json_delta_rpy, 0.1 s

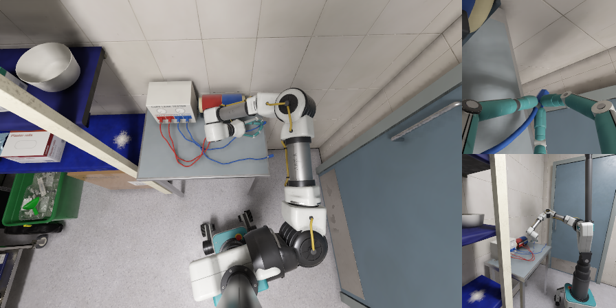R 591 -305 54, 19 -84 -50, -79 -44 43, 6, tips 0 -9 199, 8 4 200, -7 6 200. Base. Camera 149 -21 944, 34 -10 -93, -28 -96 0

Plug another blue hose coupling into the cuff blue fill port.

{"arm": {"position": {"x": -0.5, "y": 0.5, "z": -0.2}, "rotation": {"roll": 0.0, "pitch": 0.2, "yaw": 0.8}, "grip": 0.00}}
